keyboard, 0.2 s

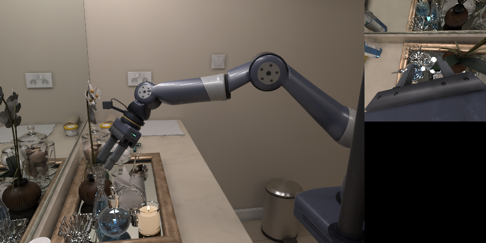R -217 350 803, -54 78 -30, -49 0 87, 61. Camera 1363, 0 28 96, 100 -1 0

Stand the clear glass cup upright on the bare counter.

> a14 f16 s8
